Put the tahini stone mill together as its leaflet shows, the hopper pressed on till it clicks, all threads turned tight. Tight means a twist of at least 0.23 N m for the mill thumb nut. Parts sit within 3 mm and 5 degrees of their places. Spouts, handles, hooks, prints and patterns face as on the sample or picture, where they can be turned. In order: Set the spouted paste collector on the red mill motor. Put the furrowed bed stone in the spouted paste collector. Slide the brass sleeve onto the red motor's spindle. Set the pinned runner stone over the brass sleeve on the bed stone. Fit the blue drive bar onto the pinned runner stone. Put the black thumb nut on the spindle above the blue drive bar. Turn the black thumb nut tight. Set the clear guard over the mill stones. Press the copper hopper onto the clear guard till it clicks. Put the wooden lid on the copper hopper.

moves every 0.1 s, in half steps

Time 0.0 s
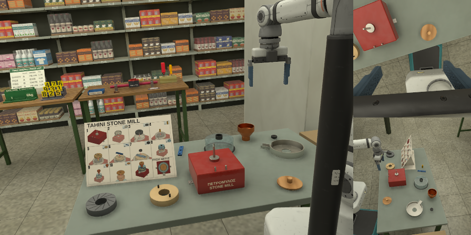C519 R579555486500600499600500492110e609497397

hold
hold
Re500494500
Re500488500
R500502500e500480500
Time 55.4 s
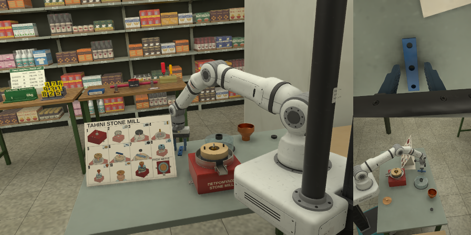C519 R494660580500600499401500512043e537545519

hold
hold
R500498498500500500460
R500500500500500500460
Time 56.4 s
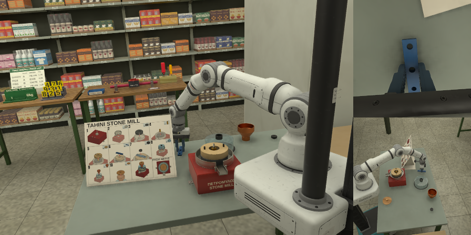C519 R494661580500600499401500512022e537546519

R500480500
R500460498500502500500
R506436488500508500500
R513422474500516500500
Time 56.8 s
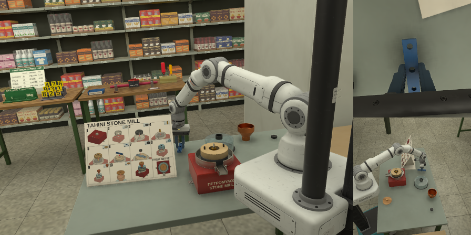C519 R494654579500600499401500514022e537540517

R523422454500526500500
R531432437500534500500
R535442429498538500500
R537446427498540500500
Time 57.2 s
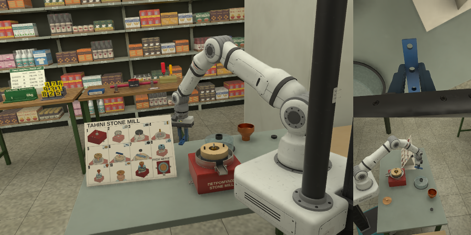C519 R500639568500600500407500536022e541519510

R540450423498540500500
R540450421500540500500
R538450423500538500500
R538452423498538500500
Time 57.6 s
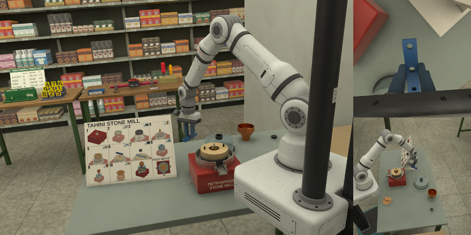C519 R508628552499600500421499561022e547501500

R540454421498538498500
R540456421498540498500
R540456421498540500500
R540456423500538500500
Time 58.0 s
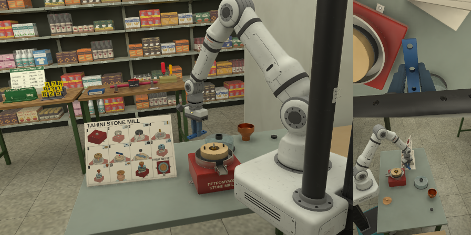C519 R517619535499600500442500581022e553488488

R540456421500538500500
R540458419498538500500
R540460419498540500500
R540468421498538500500
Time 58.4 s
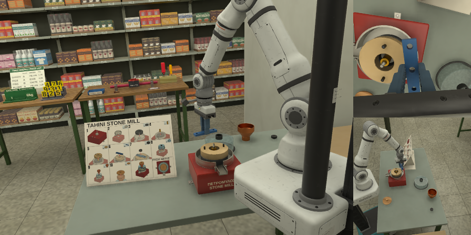C519 R525610519499600500467500594022e562477475

R535492427498532500500
R531518439498526498500
R519536464500516498500
R506540486500506500500
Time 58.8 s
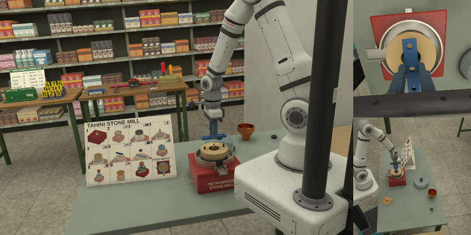C519 R532612506500600500485500599022e565474469

R500526498
R500510502
hold
hold
